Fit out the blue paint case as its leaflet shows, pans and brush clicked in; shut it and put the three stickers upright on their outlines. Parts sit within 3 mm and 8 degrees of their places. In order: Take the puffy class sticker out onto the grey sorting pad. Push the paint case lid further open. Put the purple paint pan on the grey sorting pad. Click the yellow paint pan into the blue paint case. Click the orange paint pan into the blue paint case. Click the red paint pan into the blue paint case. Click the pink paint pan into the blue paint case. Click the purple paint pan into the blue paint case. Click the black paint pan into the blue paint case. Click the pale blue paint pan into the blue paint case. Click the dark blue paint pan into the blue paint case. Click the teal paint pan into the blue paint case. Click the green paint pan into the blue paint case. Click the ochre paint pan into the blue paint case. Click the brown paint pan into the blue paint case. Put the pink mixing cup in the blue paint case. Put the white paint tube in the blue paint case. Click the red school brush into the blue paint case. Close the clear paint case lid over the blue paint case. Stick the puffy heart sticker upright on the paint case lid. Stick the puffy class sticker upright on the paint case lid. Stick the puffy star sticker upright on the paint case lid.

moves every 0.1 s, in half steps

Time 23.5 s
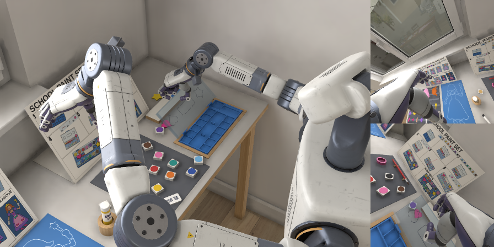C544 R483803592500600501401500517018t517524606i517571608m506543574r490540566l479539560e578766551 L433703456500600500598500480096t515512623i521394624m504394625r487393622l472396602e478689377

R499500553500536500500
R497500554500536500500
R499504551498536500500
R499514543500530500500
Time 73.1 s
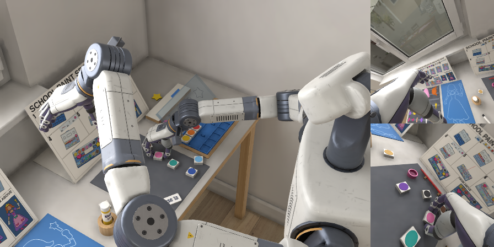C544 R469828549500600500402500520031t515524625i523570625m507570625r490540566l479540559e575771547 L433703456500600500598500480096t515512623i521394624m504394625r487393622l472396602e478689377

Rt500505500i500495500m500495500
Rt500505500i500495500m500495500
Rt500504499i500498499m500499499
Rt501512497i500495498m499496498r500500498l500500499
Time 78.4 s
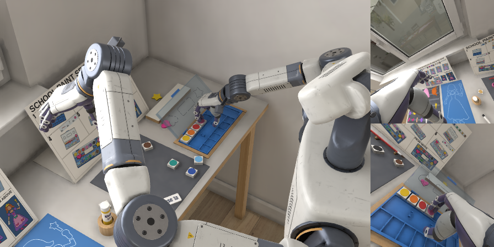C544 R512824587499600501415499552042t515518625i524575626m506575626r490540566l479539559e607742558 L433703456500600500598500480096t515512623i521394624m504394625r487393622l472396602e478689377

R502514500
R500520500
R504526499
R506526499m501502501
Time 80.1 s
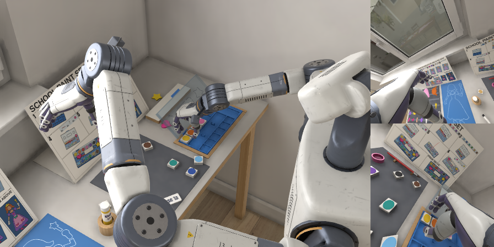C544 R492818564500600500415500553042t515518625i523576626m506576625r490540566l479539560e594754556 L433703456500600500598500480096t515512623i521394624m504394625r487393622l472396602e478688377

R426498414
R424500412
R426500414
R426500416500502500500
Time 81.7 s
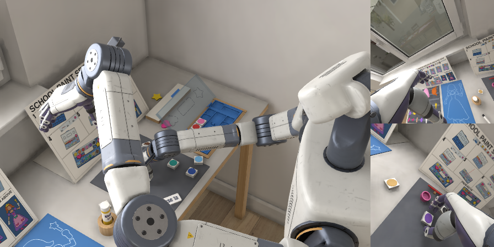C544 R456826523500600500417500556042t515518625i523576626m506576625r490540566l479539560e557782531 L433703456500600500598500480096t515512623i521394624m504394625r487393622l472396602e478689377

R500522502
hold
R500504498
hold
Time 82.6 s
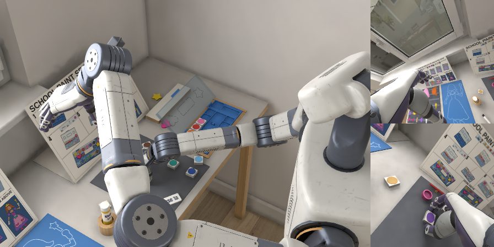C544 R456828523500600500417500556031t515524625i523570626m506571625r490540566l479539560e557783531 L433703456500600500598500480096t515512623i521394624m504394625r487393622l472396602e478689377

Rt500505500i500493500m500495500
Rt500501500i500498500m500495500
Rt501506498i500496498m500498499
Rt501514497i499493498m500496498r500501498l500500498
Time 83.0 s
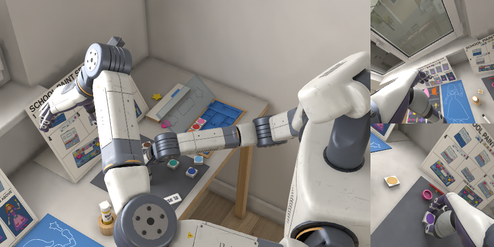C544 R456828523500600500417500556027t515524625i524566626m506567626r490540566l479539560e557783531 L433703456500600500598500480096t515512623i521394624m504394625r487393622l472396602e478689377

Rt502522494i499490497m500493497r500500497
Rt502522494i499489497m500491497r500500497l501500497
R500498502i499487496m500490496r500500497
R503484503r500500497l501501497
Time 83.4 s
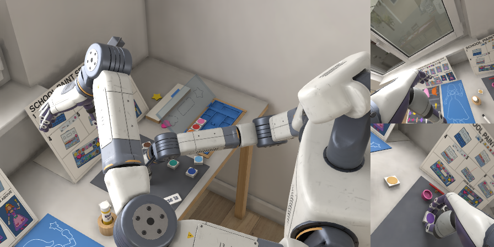C544 R456828523500600500417500556025t515527625i524566626m507567625r490540562l479539556e557783531 L433703456500600500598500480096t515512623i521394624m504394625r487393622l472396602e478689377

R510470510502500502500r500500497
R533468528505500505500t503522493r500500497l500500498
R555474547506498507500r500500497l500500498
R573484562506498507500
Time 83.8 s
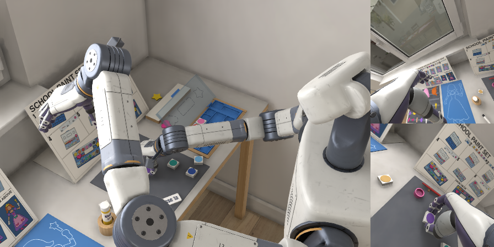C544 R462822528497600503417496555024t515527625i525566625m507567625r490540559l479540553e565780537 L433703456500600500598500480096t515512623i521394624m504394625r487393622l472396602e478689377

R581492570508500507500
R581498572508500507500r499501499l500501499e593450553
R581500572508498507500
R582498574508498508500
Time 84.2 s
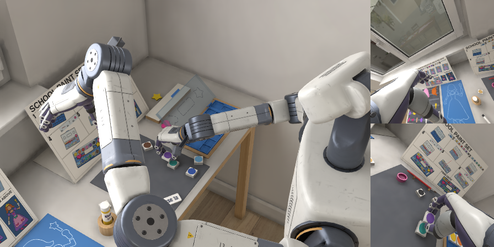C544 R480821544492599509417488554024t515527625i525566625m507567625r490541557l479541552e585770548 L433703456500600500598500480096t515512623i521394624m504394625r487393622l472396602e478689377

R578498577508500508500r500501499l500501499
R569498583508500508500
R562498589510500508500
R555498592510500506500r500502499e546426523
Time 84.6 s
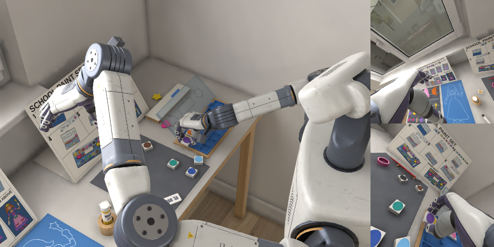C544 R495820562485598515417480553024t515527625i525566625m507567625r490541557l478542551e601754555 L433703456500600500598500480096t515512623i521394624m504394625r487393622l472396602e478689377

R550498596510500506500
R546498598508500508500
R546500597508500508500
R543500595510500508500
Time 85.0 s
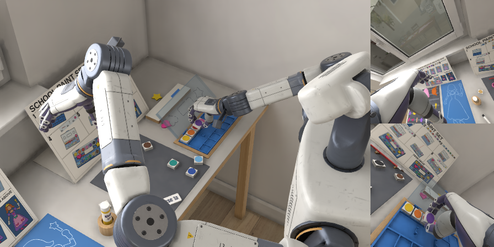C544 R505820582480596521419472551024t515527625i525566625m507567625r490543556l478542551e609745556 L433703456500600500598500480096t515512623i521394624m504394625r487393622l472396602e478689377

R539504586510500506500t504522494i497488497
R530514561505500505500
R519520539503500503500
R508514517
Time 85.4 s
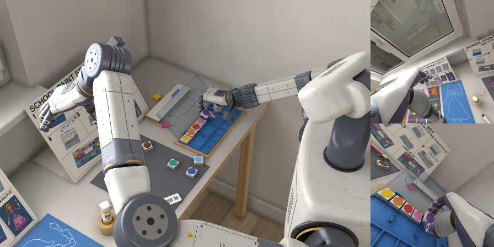C544 R511822596476594525420467549024t516527625i523566626m507567625r490543556l478542551e613747553 L433703456500600500598500480096t515512623i521394624m504394625r487393622l472396602e478689377

R501506504
hold
hold
hold
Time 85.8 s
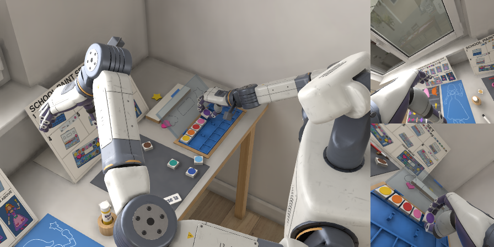C544 R511823597476594525420466549024t516527625i523566626m507567625r490543556l478542551e613748553 L433703456500600500598500480096t515512623i521394624m504394625r487393622l472396602e478689377

Re506516490
Re512534479
R500500500e512544473
Re512546471
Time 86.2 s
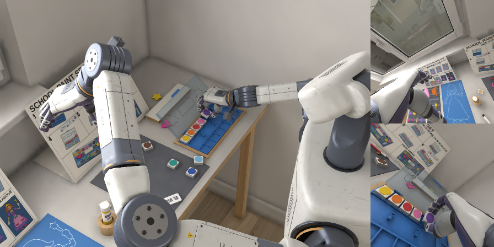C544 R511823597476594525420466549024t516527625i523566626m507567625r490543556l478542551e615754550 L433703456500600500598500480096t515512623i521394624m504394625r487393622l472396602e478689377

Re510546469
Rt502521493m499491497e507548466
Re502552463
Re499556459
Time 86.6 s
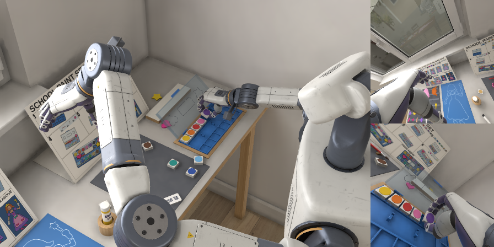C544 R511823597476594525420466549024t516527625i523566626m506567625r490543556l478542551e616764543 L433703456500600500598500480096t515512623i521394624m504394625r487393622l472396602e478689377

Re495558456
Re489558451
Re482562447
Rt501521493i499487496e473564442
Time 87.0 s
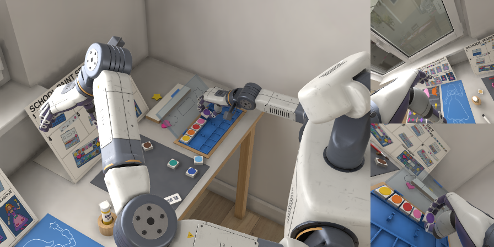C544 R511823597476594525420466549024t516527624i523566626m506567625r490543556l478542551e613776533 L433703456500600500598500480096t515512623i521394624m504394625r487393622l472396602e478689377

Re464564440
Re461556443
hold
Re491512488
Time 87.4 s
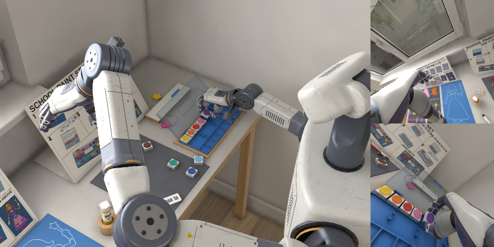C544 R511823597476594525420466549024t515527624i524566626m506567625r490543556l478542551e607787523 L433703456500600500598500480096t515512623i521394624m504394625r487393622l472396602e478688377

hold
hold
hold
R500506500500502502500
R502512500500506502500
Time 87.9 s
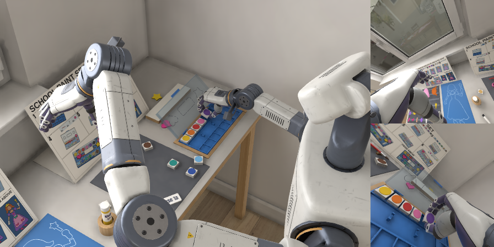C544 R511823597475594525420466550024t515527624i524566626m506567625r490543556l478542551e606788522 L433703456500600500598500480096t515512623i521394624m504394625r487393622l472396602e478689377

R502516500
R500512500
R500508500
R500504498
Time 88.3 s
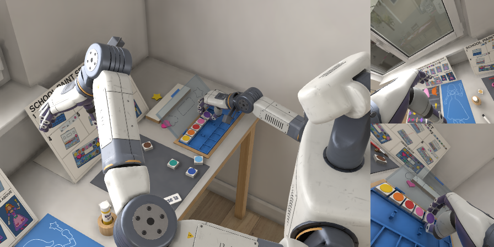C544 R511826597476593526421465551024t515527624i524566626m506567625r490543556l478542551e605789520 L433703456500600500598500480096t515512623i521394624m504394625r487393622l472396602e478689377

R499502496
R501502496
hold
hold
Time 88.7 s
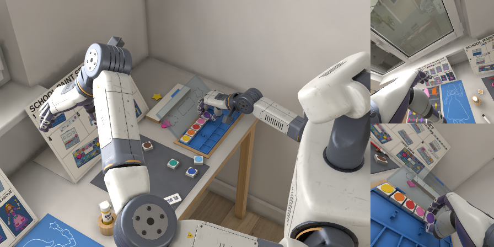C544 R511826597476593526421465551024t515527624i524566626m506567625r490543556l478542551e605789520 L433703456500600500598500480096t515512623i521394624m504394625r487393622l472396602e478689377

Rt501516496i499490498m500493498
Rt500505499i500497499m500498499
Rt500499500i500501500m500501500
Rt500497500i500503500m500503500
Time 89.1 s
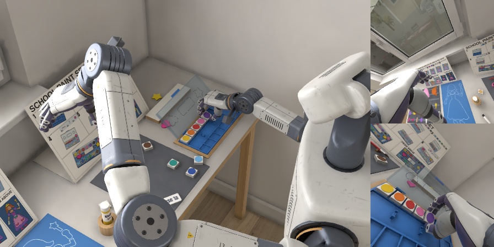C544 R511826597476593526421465551027t515526624i524568626m506569626r490543556l478542551e605789520 L433703456500600500598500480096t515512623i521394624m504394625r487393622l472396602e478689377

Rt500495500i500504500m500504500
Rt500491500i499509499m500508499r500498504l501498502
Rt500490500i499507499m500505500r500499503l501497503
Rt500490500i500503500r500498506l500498505
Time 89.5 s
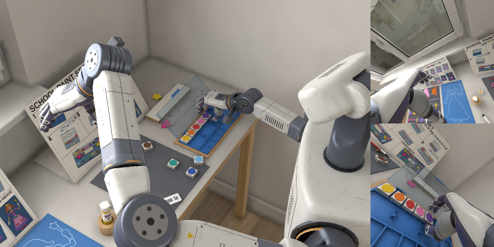C544 R511826596476593526421465551039t515521624i524576625m506576625r490542559l479540553e606789520 L433703456500600500598500480096t515512623i521394624m504394625r487393622l472396602e478689377

R500502500498500498500r500500504
R504500499490498490500t500493501i500499500r500500504l500500502
R510496498482496481500t501493501r500500502l501500502
R512494497479496478500r500500502
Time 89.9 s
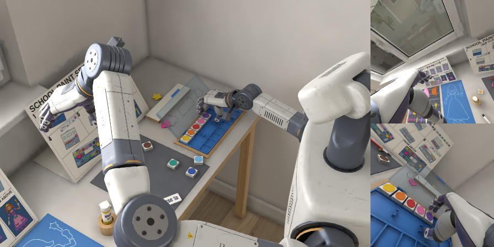C544 R513826596482597519419475552046t515514624i524575625m506576626r490541563l478539557e605787524 L433703456500600500598500480096t515512623i521394624m504394625r487393622l472396602e478689377

R512492497477496478500t500502500r500500502l500500502
R510490498476496476500t500505500l500500502
R510492498479496478500r500499501
R508502498487498486500r500499501
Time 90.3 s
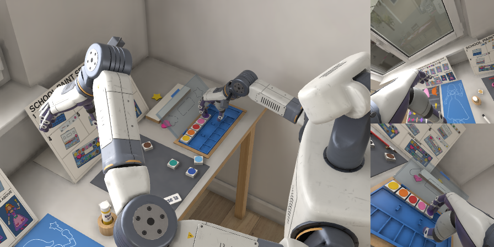C544 R516824594498600502415497552044t515517625i524576625m506576626r490541565l479539559e603781533 L433703456500600500598500480096t515512623i521394624m504394625r487393622l472396602e478689377

R504514499
R500520500
R502526498
R502526498
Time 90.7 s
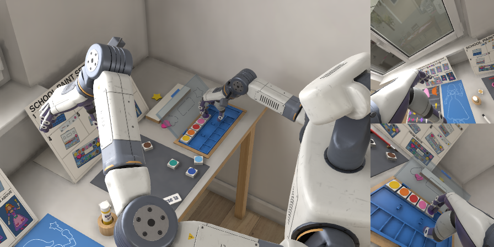C544 R516825594498600501415498552042t515518625i524574625m506575625r490540566l479539560e603781533 L434702455500600500598500480096t515512623i521394624m504394625r487393622l472396602e478689377

hold
hold
hold
R503496497i500503501
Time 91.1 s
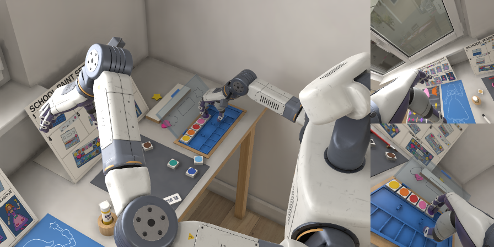C544 R516825595498600502415497552041t515518625i523574625m506574625r490540566l479539560e603781533 L434702455500600500598500480096t515512623i521394624m504394625r487393622l472396602e478689377

R500472492497502495500
R481456469498506498500m500501501
R465458442500510498500i500499500m500499500
R452476422500514498500m500499500
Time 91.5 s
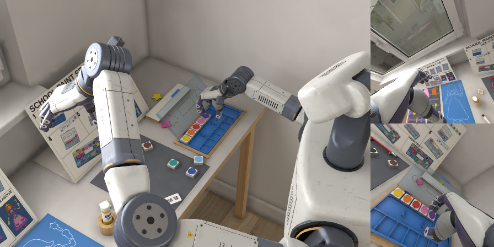C544 R512819588500600500417500556043t515518625i523576626m506576626r490540566l479539560e603781533 L433703456500600500598500480096t515512623i521394624m504394625r487393622l472396602e478689377

R447492415500516500500e466536464
R446500413500518500500
R444500414500518500500
R439500417500516500500
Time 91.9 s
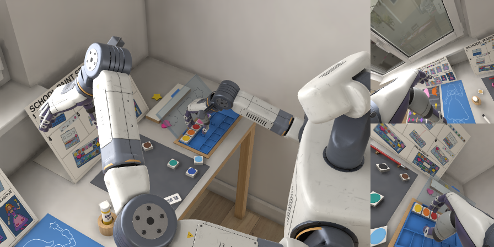C544 R501818570500600500425500566042t515518625i523576626m506575626r490540566l479539560e594789525 L433703456500600500598500480096t515512623i521394624m504394625r487393622l472396602e478688377

R432500425500516500500
R421500439500514500500
R412500452500514500500
R407502457500514500500
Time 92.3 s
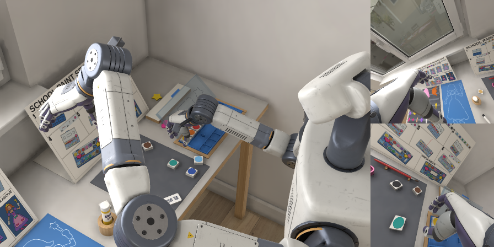C544 R484817556500600500433500574042t515518625i523576626m506575626r490540566l479539560e578794518 L433703456500600500598500480096t515512623i521394624m504394625r487393622l472396602e478688377

R405500457500514500500
R407500459500512500500
R407500459500512500500
R412502462500514500500
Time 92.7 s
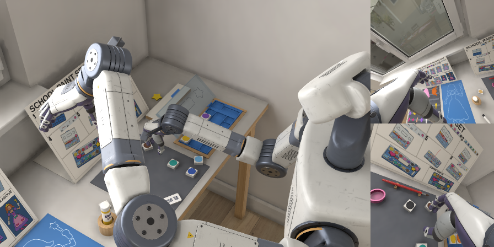C544 R464818547500600500440500580042t515518625i523576626m506575626r490540566l479539560e557794512 L433703456500600500598500480096t515512623i521394624m504394625r487393622l472396602e478688377

R421508466500512500500
R445520475500508500500
R471530488
R491522496
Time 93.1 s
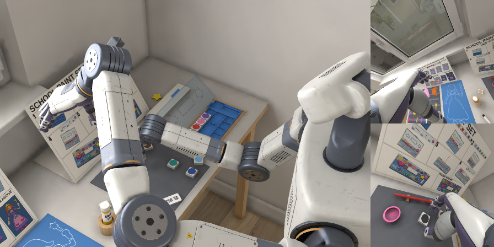C544 R452821542501600500446501584042t515518625i523576626m506575626r490540566l479539560e545791507 L433703456500600500598500480096t515512623i521394624m504394625r487393622l472396602e478688377

R498508500500500502500
hold
hold
R500512500
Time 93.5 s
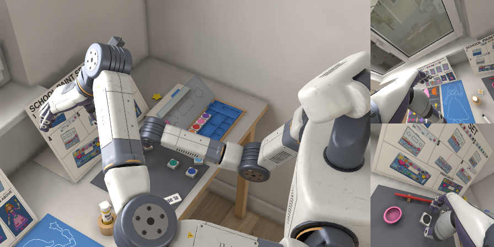C544 R452822542500600500446500584042t515518625i523576626m506575626r490540566l479539560e546791507 L433703456500600500598500480096t515512623i521394624m504394625r487393622l472396602e478689377

R500524500
R500528500
R500522500
R500514500
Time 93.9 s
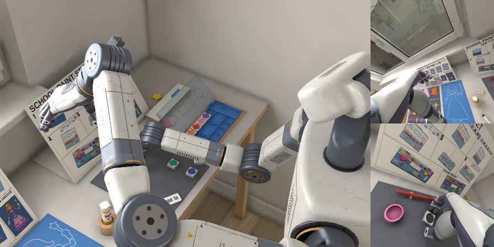C544 R451827542500600500446500584042t515518625i523576626m506575626r490540566l479539560e546792506 L433703456500600500598500480096t515512623i521394624m504394625r487393622l472396602e478689377

hold
hold
hold
Rt500505500i500494500m500494500
hold
